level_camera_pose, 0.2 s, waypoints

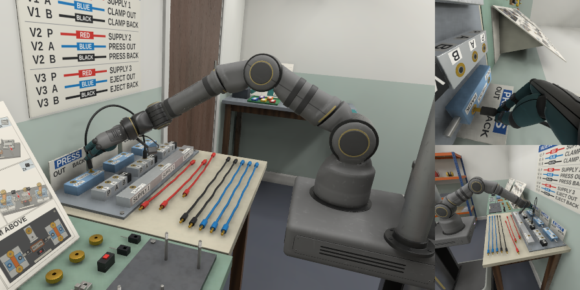R -326 319 806, -74 64 20, -42 -20 -89, 0, tips 14 31 106, 18 44 106, 5 38 53. Base. Camera 402, 2 31 95, 100 -7 0
R418580451426564520458480411000t500500500i500500500m500500500 B500500500

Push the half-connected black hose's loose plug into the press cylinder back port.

R419580451426564520458480411000t499513496i499488495m500500501
